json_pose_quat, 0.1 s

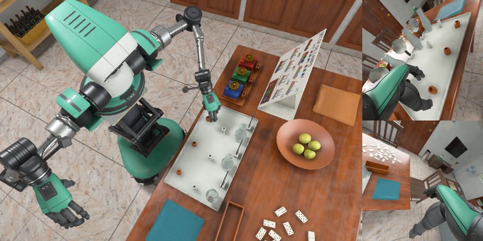R 397 -418 435, -1 0 -100, 94 -34 -1, 96, tips 15 -12 123, 21 106 124, 4 106 125, -13 107 122, -28 104 102. L 432 219 70, -2 0 -100, -88 48 1, 63, tips 15 -8 125, 24 -86 126, 6 -86 126, -10 -40 66, -21 -39 60. Base. Camera 755 -260 1092, -36 31 -88, 78 62 -10
{"right": {"position": [0.397, -0.418, 0.435], "rotation": [0.000, -0.819, -0.574, 0.004], "gripper": 0.096, "thumb": [0.015, -0.012, 0.123], "index": [0.021, 0.106, 0.124], "middle": [0.004, 0.106, 0.125], "ring": [-0.013, 0.107, 0.122], "little": [-0.028, 0.104, 0.102]}, "left": {"position": [0.432, 0.219, 0.070], "rotation": [0.006, 0.508, -0.861, -0.005], "gripper": 0.063, "thumb": [0.015, -0.008, 0.125], "index": [0.024, -0.086, 0.126], "middle": [0.006, -0.086, 0.126], "ring": [-0.010, -0.040, 0.066], "little": [-0.021, -0.039, 0.060]}, "base": [0.000, 0.000, 0.000]}

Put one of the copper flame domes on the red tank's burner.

{"right": {"position": [0.397, -0.417, 0.435]}, "left": {"position": [0.431, 0.217, 0.059], "rotation": [0.004, 0.518, -0.856, -0.001], "thumb": [0.016, -0.008, 0.125], "ring": [-0.010, -0.041, 0.065]}}
